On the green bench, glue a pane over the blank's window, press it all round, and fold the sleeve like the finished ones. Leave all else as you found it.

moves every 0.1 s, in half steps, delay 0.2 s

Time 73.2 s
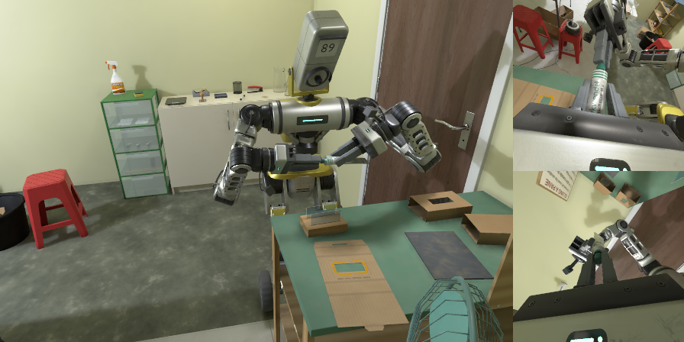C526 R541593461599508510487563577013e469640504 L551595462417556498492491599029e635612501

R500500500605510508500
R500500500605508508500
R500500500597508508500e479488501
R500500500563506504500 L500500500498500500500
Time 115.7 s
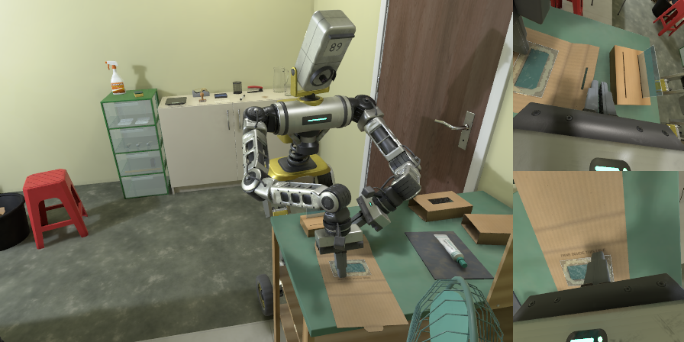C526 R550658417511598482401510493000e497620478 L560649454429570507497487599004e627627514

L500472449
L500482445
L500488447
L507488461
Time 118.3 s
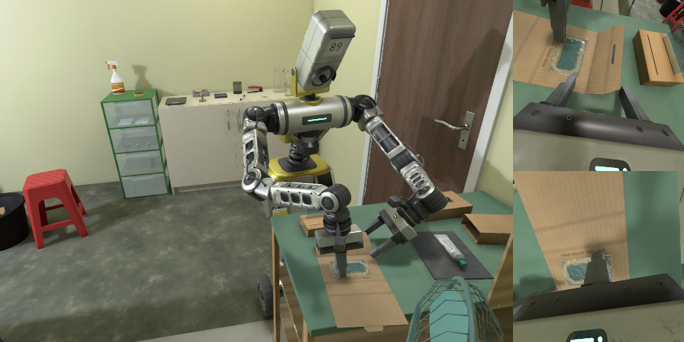C526 R550658417511598483401510493000e497620478 L573654441426567498498500600080e627624513

L500504482
hold
L501502496
hold
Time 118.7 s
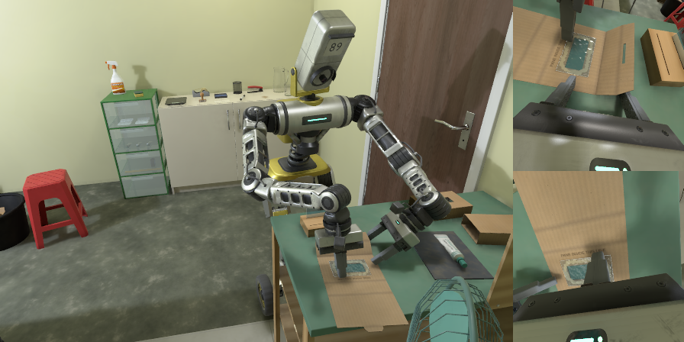C526 R550658417511598483401510493000e497620478 L573656437426567498498500600080e623621509

hold
hold
hold
L500502498500500500460
L500502498500500500460
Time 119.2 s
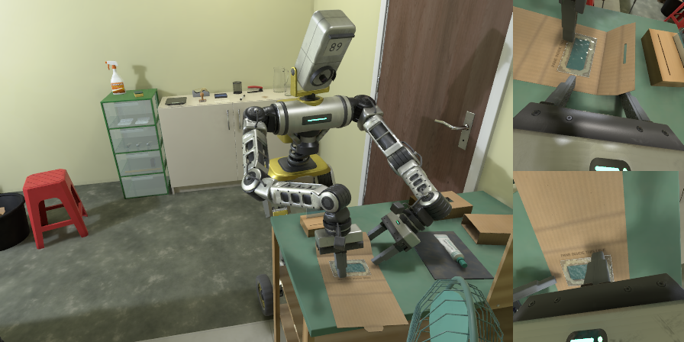C526 R550658417511598483401510493000e497620478 L573656437426567498498500600080e623620509

L501504496500500500460
L499504496500500500460
hold
hold
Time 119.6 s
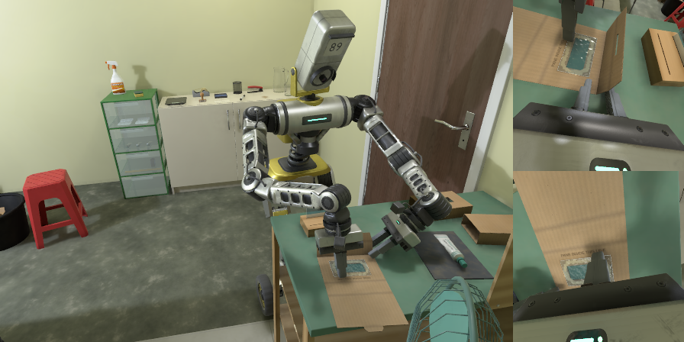C526 R550658417511598483401510493000e497620478 L574656437426567498498500600011e623620509

hold
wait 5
R500506502 L499504498
R500486502502498500500 L499506496
R500480500497492497500
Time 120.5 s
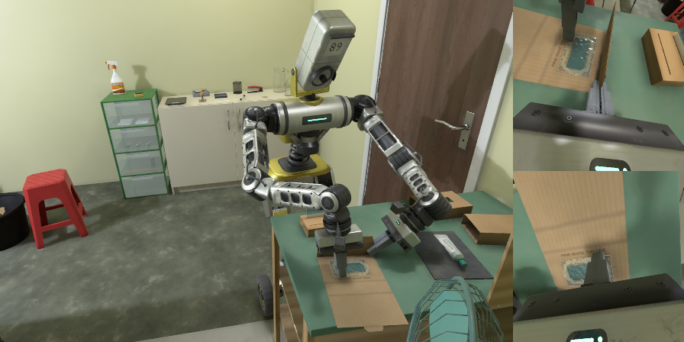C526 R550658417511598483401510493000e497620478 L574656437426567498498501600001e623621509

R500482498491484494500
R502492499490476491500
R504492499486472491500
R502492500484470490500
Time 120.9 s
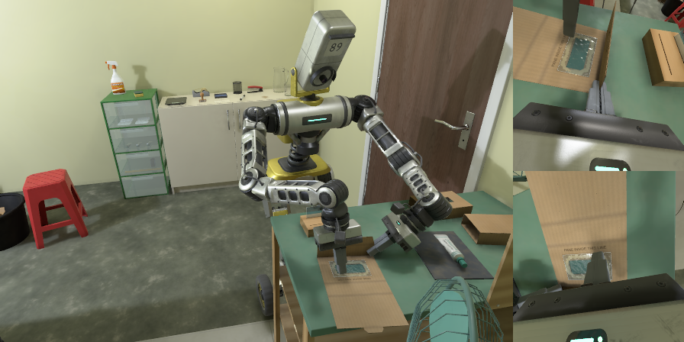C526 R550654417515597481402512484000e495620478 L573656436426567498498501600001e623620509

R502492500484468490500
R502492499484468490500
R504490501484468490500e475516513
R502490500484470490500
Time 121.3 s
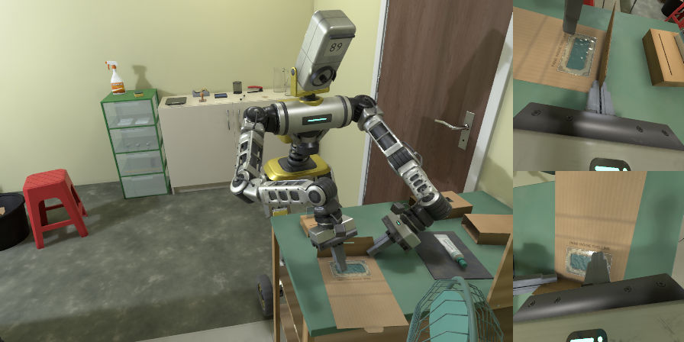C526 R551652417527593474409516461000e488623479 L573656436426567498498501600001e623620509

R504490501484470490500
R502492500484468490500
R503492503484468490500
R501490502484470488500
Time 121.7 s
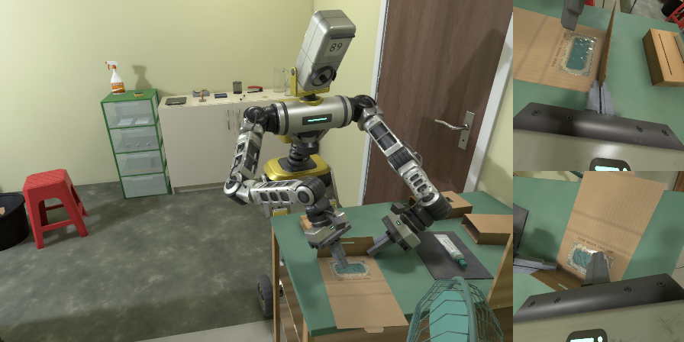C526 R552650417542586471425515436000e481626482 L573656436426567498498501600001e623620509

R503490503484470488500
R501492502484470490500
R503490503484468490500
R501490502486468491500
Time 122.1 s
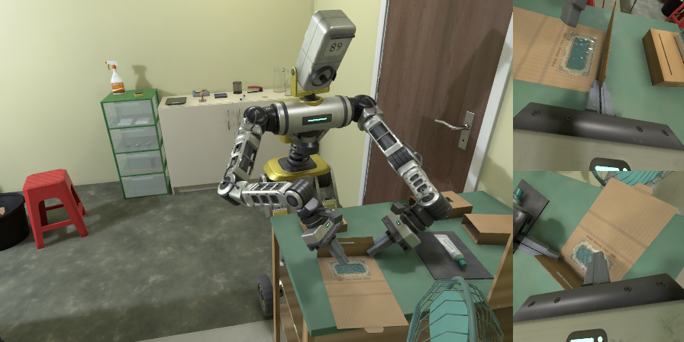C526 R552648418554579472440513421000e477627484 L573656436426567498498501600001e623620509

R501490504486470491500
R503488505484470490500
R504486509484470490500
R509478525487476493500
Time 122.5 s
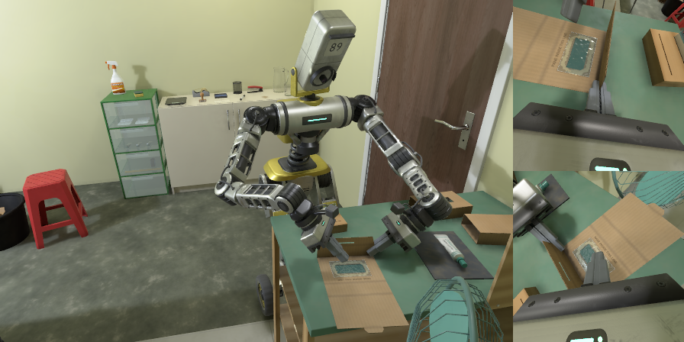C526 R552645419565572477460507408000e474628485 L573656436426567498498501600001e623620509

R515470540491484496500
R529466560497490497500
R539470571
R542482567e504516509
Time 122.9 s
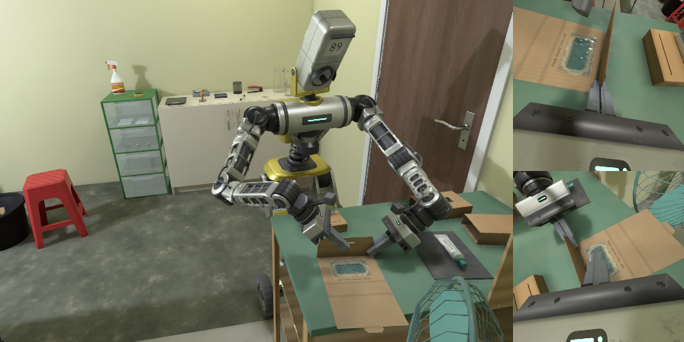C526 R555640425572567482476500403000e472628486 L573656436426567498498501600001e623620509

R538496556
R526512539
R509526523
R500526500
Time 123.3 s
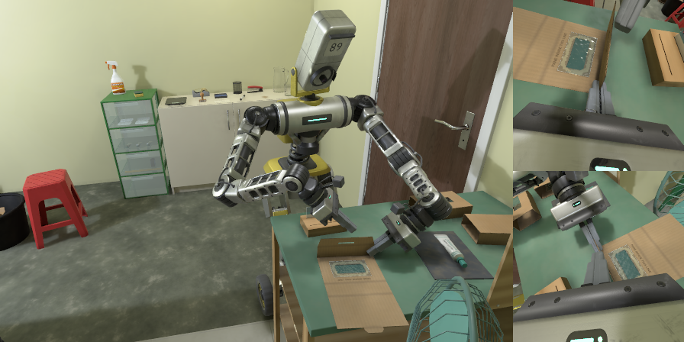C526 R563637439572567482476500403000e472631488 L573656436426567498498501600001e623620509

R500520482
R501514476
R501510480
R500512482
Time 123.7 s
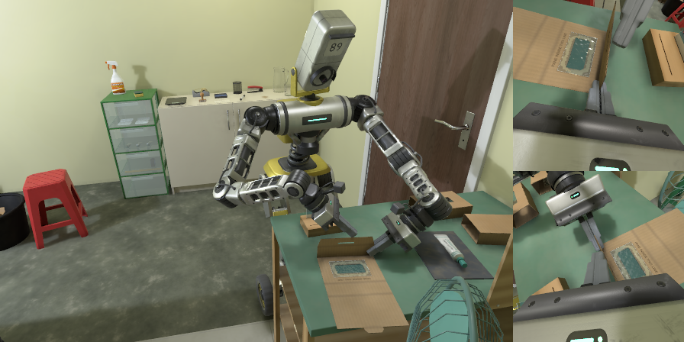C526 R564642438572567483476500403000e472633489 L573656436426567498498501600001e623620509

R499516479
R500520475
R500520473
R500516475
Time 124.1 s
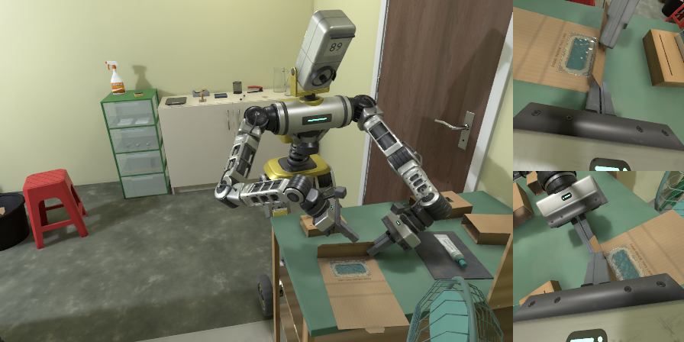C526 R564643434573566483477500403000e473633489 L573656436426567498498501600001e623620509

R498514481
R498520491
R499524496
R493516484
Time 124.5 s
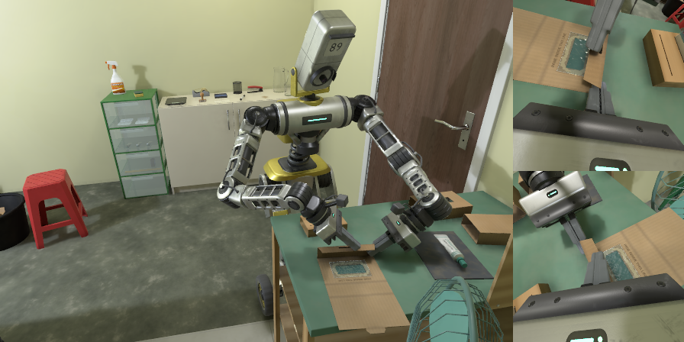C526 R564646430573567483477500403000e475633488 L573656436426567498497501600001e623620509

R484502461
R477490431
R476482418
R486486443
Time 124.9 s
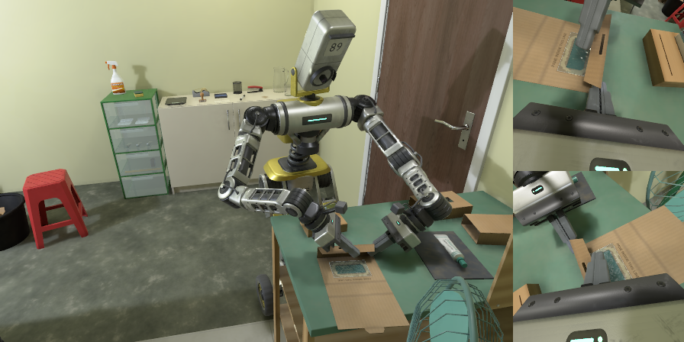C526 R561648424572567483476501403000e476632487 L573656436426567498498501600001e623620509

hold
hold
hold
R498502500
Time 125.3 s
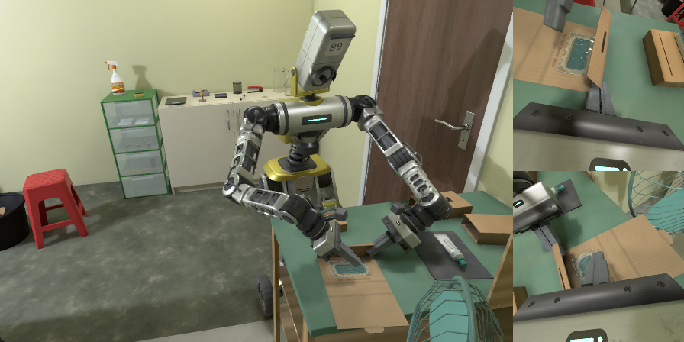C526 R559646415573567483477501403000e481627483 L573656436426567498498501600001e623620509

hold
R507506489503502505540 L501506502
R519514472507504516540 L503506505
R528516459509506523540 L512504509502504499500
R530516458511508523534 L525502514502508499500
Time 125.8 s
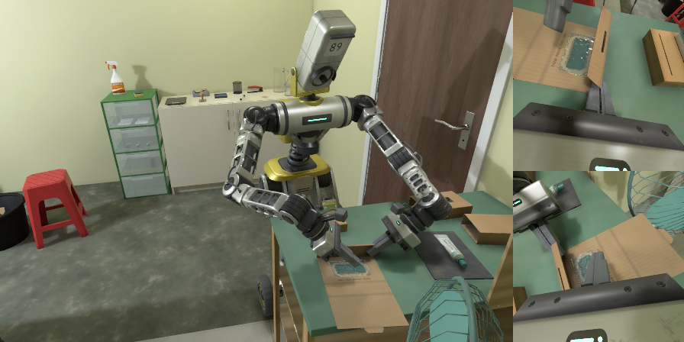C526 R559646414571568483476501403002e482626482 L573656436426567498498501600001e623620509

R522514466510508521500 L540502522500514500500
R513510478505506515500 L553502529500520500500
R507506489 L562502533502524499500
R503504495501500502500 L568502536502526499500
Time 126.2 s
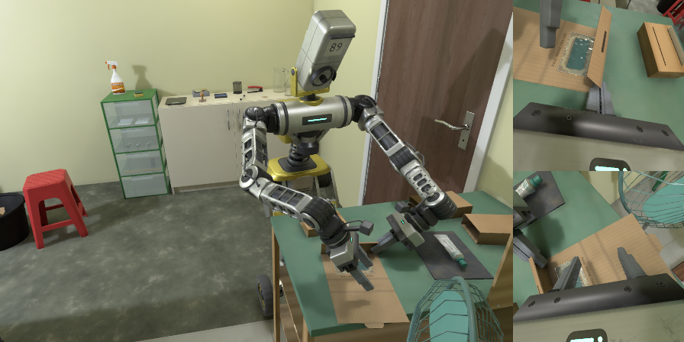C526 R566650405558580485471504405067e499614475 L580656440425566503505501600001e627620510

L566502534500524500500
L557504530500520500500
L544504524500516498500
L531506517500512498500
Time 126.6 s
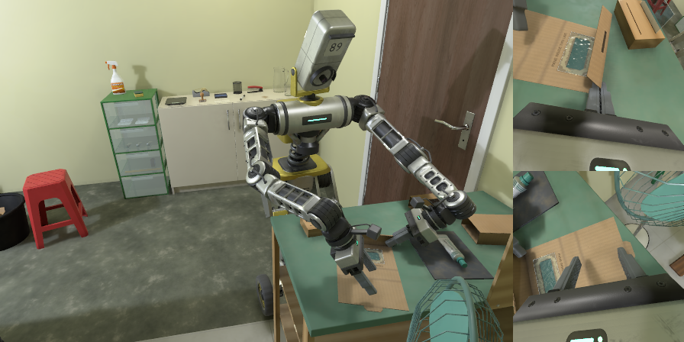C526 R566651404556582486470504405067e501613475 L592656446427566515521501598001e630617510

R500500500 L518506510
L507506504502502499500
hold
hold
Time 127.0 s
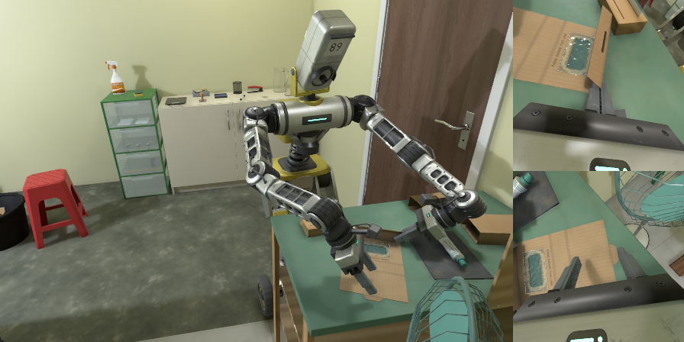C526 R566651404556582486470504405067e501613475 L598656450429567521530501595001e632615510

L500508500500500498500
hold
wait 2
R506516493
R509530488500502502500
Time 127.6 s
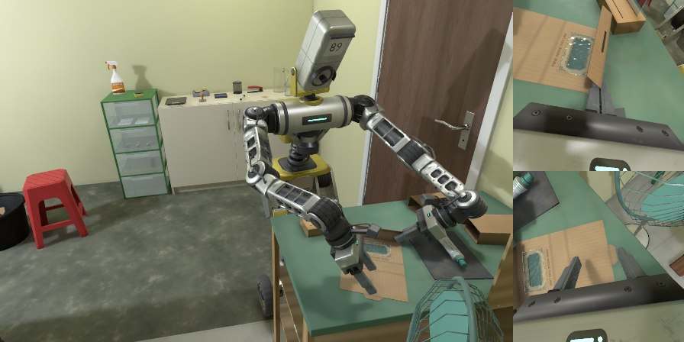C526 R566651405556582486470504405067e501613475 L599656450429567522530501595001e631615510

R508530492
R502520499
R500514500
R500508500
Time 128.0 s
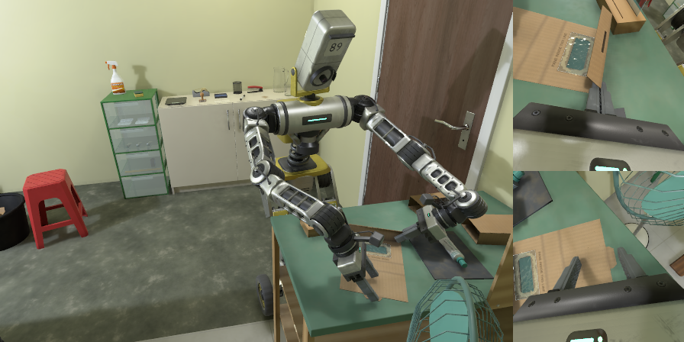C526 R567655403555582485469503405067e504613475 L599656450429567522530501595001e631615510

R503504507
R504502511
R504502511
R506502512
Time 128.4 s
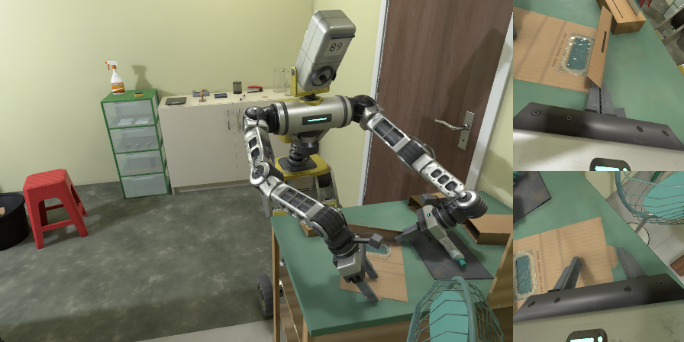C526 R568657404555582485469503405067e504614476 L599656450429567522530501595001e631615510

R506500510500498500500
R506500508
R506500508498498500500
R508500508496498501500
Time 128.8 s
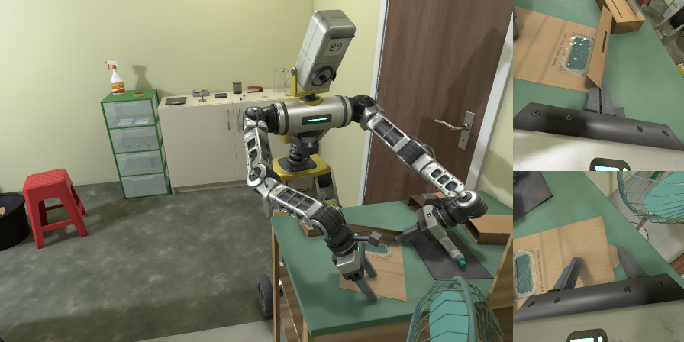C526 R567657405555582484469502405068e501616476 L599656450429567523531500595001e631615510

R508498508496498501500
R506498508496498501500
R498498500494500501500
R500498500496500501500
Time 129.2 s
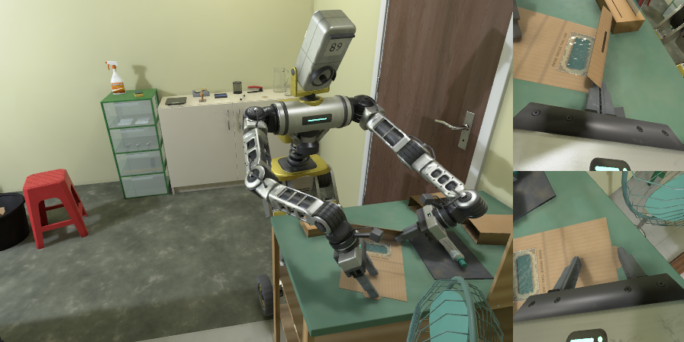C526 R569656407554582481469498405067e500617477 L599656451429567523531500595001e631615510

R502500500498500501500
R501500502498500501500
R501500504498500501500
R501500504
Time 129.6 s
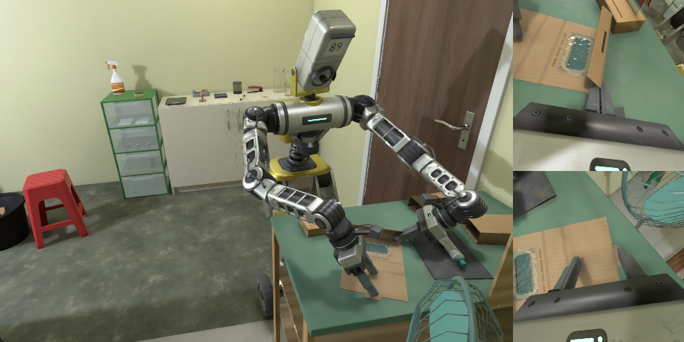C526 R569656407553582478469495405067e498618477 L599656450429567522531500595001e631615510

R503498507
R503498507504500499500
R504500509509500496500
R504500509511500496500
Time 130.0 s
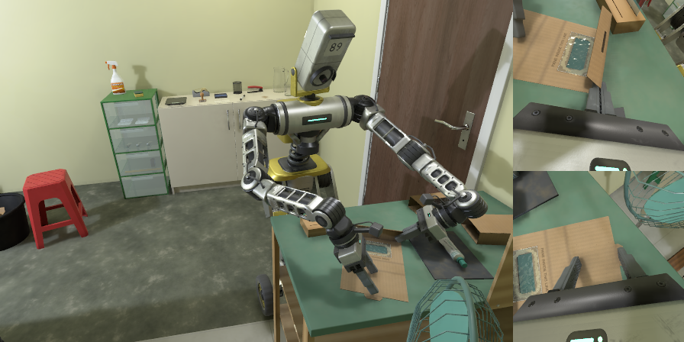C526 R569655408553582478470494405067e497619477 L599656450429567522530500595001e631615510

R503504507511500496500
R503504505509500496500
R503506503
R502506500504500499500
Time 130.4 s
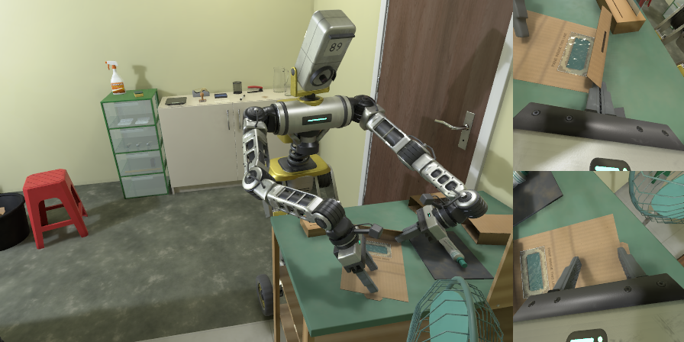C526 R569656410555582484469502405067e498619477 L599656450429567522530501595001e631615510

R500506500
R500502498500500500500
R499500496496500501500
R498494491491500502500
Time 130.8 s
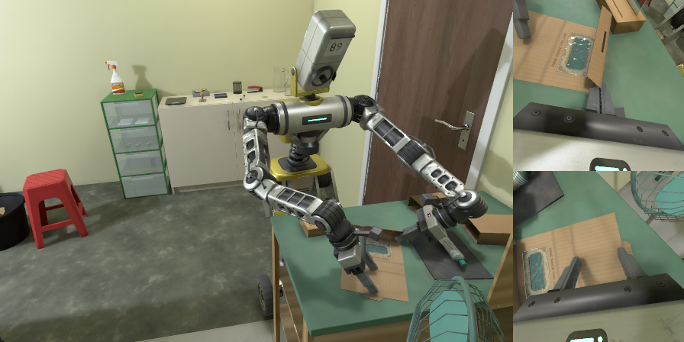C526 R570656410556582486469505405067e498619477 L599656450429567522530501595001e631615510

R495494485491500504500
R491496475
R489500467498500501500
R488502462
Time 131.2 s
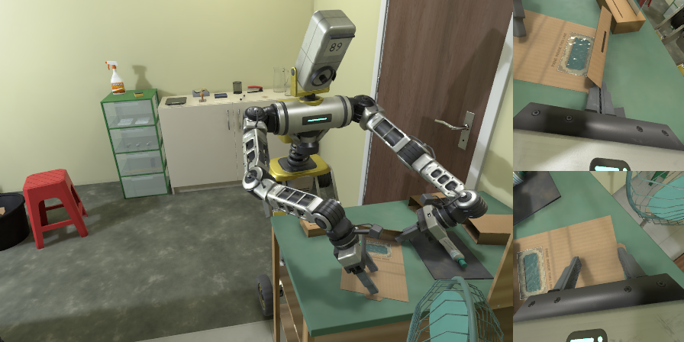C526 R568655407554582482469499405067e499617477 L599656450429567522530501595001e631615510

R486502464500500500500
R488502473502500499500
R493502486
R497502495
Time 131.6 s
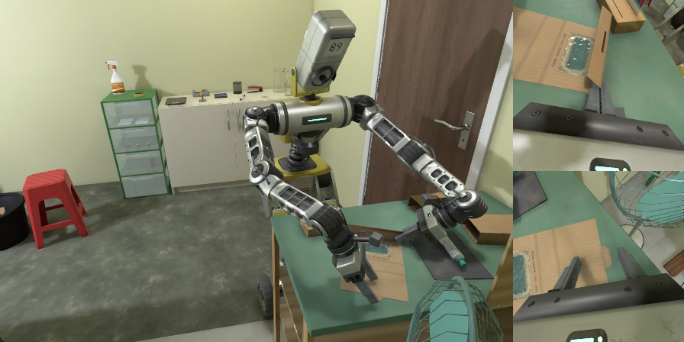C526 R566655401554582482469499405067e503613475 L599656450429567522530501595001e631615510

hold
hold
R500502500
hold
hold
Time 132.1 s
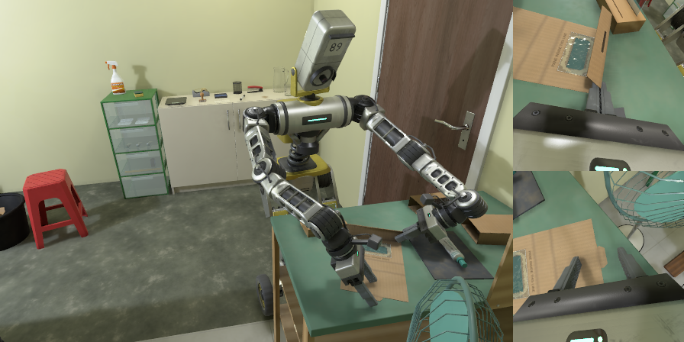C526 R565655400555582482469500405067e505611475 L599656450429567522530501595001e631615510

hold
R507496512504500499500
R513494524509500498500
R510502521
R504514509
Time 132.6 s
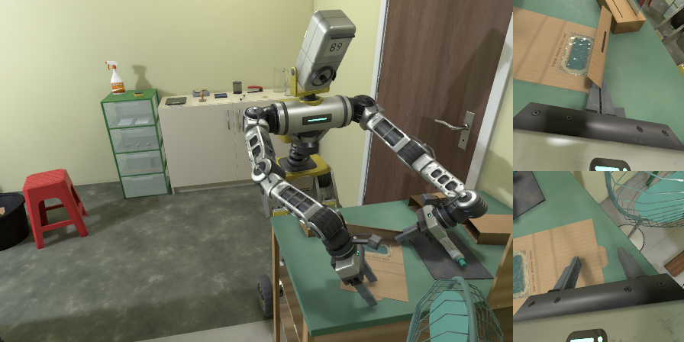C526 R566655401555582483469501405067e505611475 L599656450429567522530501595001e631615510

R501514502
R502508500
R503504505
R504502511
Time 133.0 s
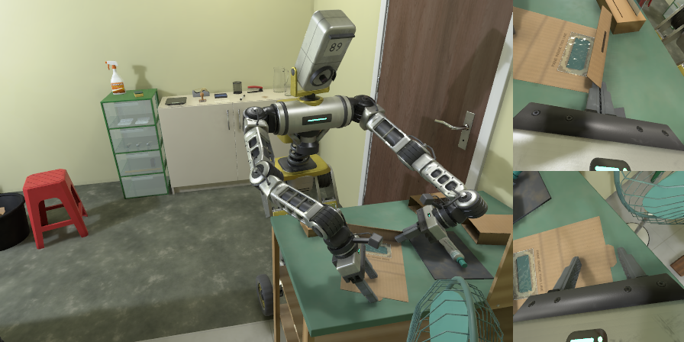C526 R567657404555582485469503405067e503614476 L599656450429567522530501595001e631615510

R505502513
R505502513
R507502512
hold
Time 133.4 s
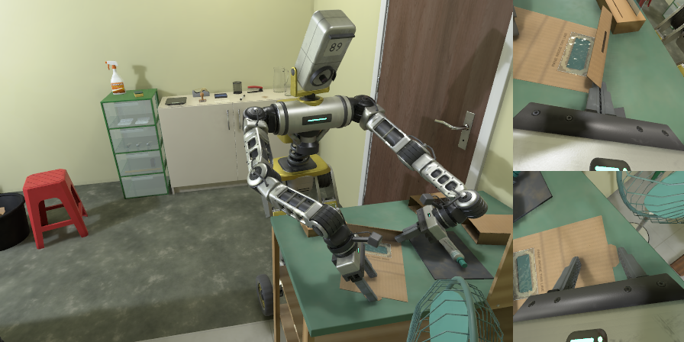C526 R567657405555582484469503405068e501615476 L599656450429567522531501595001e631615510

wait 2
R509504506
hold
R508504508
R510502509500496500500
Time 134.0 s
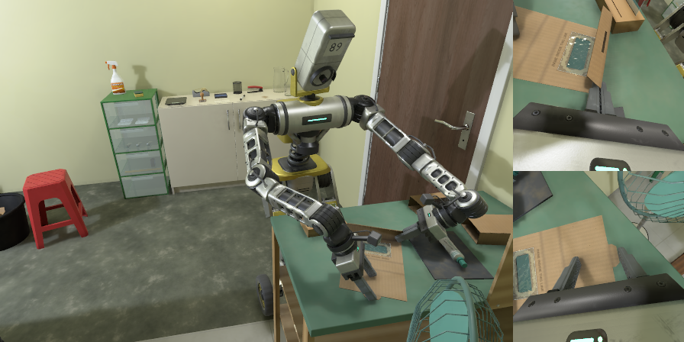C526 R567657406555582484468502405069e500616476 L599656451429567523531500595001e631615510

R510502510498496501500e501514506
R510500510496498501500
R506500510496498501500
R501500502496500501500
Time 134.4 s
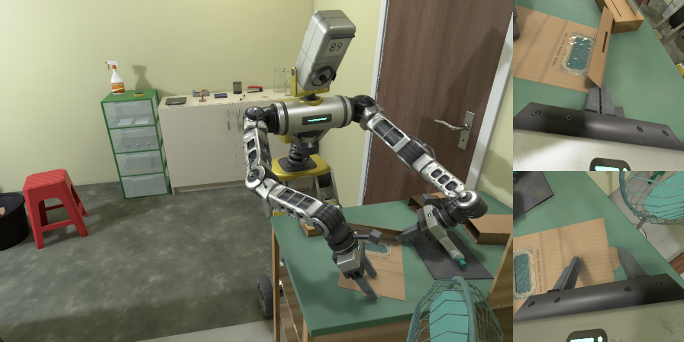C526 R568657406554582482469499405068e500617477 L599656451429567523531500595001e631615510

R500500500496500501500
R500500500496500501500
hold
R501500502498500501500
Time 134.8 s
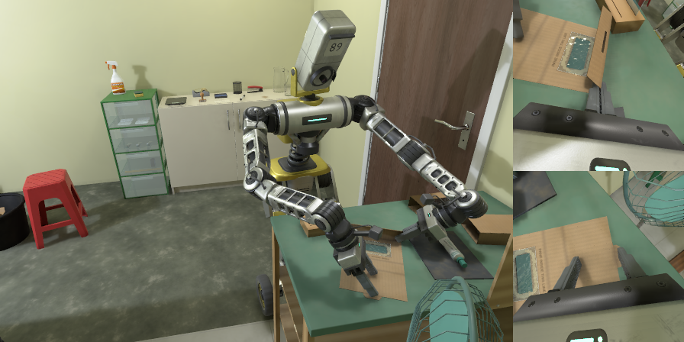C526 R568656407553582479470495405067e498620477 L599656451429567523531500595001e631615510

R503500505
R503500507502500500500
R503500507504500499500
R504498507507500497500
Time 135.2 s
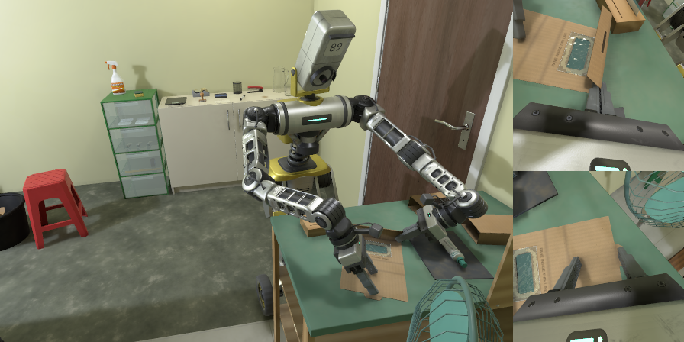C526 R569656408553582478470494405067e497620478 L599656450429567523531500595001e631615510

R504500509511500496500
R503502507511500496500
R501506504509500496500
R503506503507500497500
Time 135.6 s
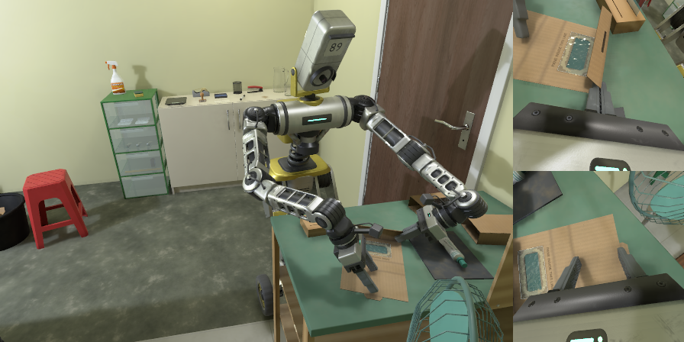C526 R569656410554582483469501405067e498620478 L599656450429567522530500595001e631615510

R501506502504500499500
R502506500
hold
R499502498498500501500
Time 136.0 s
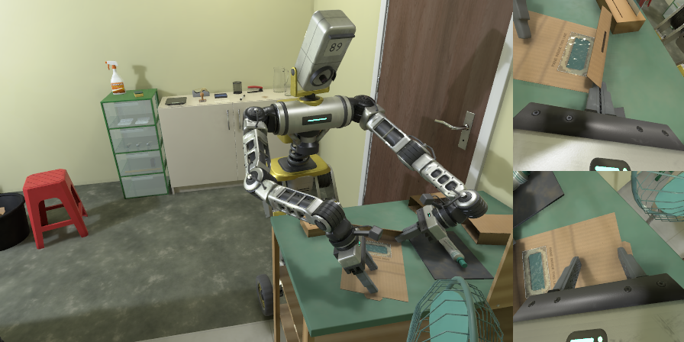C526 R570656411556582486469505405067e499619477 L599656450429567522530501595001e631615510

R497498493493500503500
R494496482491500502500
R491498475493500503500
R492500465
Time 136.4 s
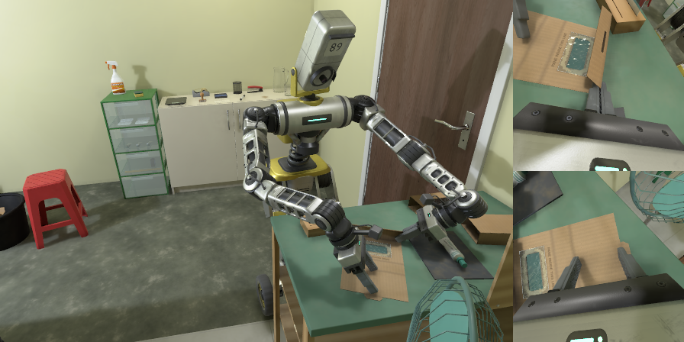C526 R569656410555582483469501405067e498620477 L599656450429567522530501595001e631615510

R489500460
R486502464502500500500
R485502474502500499500
R493500486
